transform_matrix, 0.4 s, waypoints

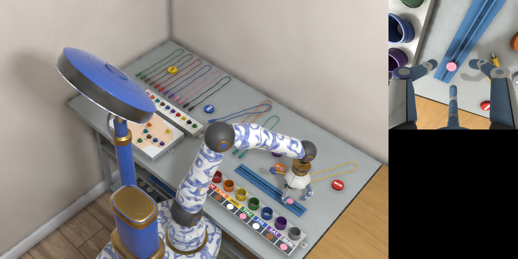R 408 -216 50, -1 1 -100, 100 -3 -1, 70, tips 0 -43 146, 37 21 147, -37 21 147. Base. Camera -616 -625 1487, 52 46 -73, 68 -74 2
matrix: 0.026 1.000 -0.007 0.408 1.000 -0.026 0.015 -0.216 0.015 -0.007 -1.000 0.050; gripper: 0.070; thumb: 0.000 -0.043 0.146; index: 0.037 0.021 0.147; middle: -0.037 0.021 0.147
base: 0.000 0.000 0.000

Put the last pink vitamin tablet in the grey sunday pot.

matrix: 0.018 1.000 -0.008 0.406 1.000 -0.018 0.002 -0.217 0.002 -0.008 -1.000 0.028; gripper: 0.042; thumb: 0.000 -0.028 0.147; index: 0.024 0.014 0.147; middle: -0.023 0.014 0.147
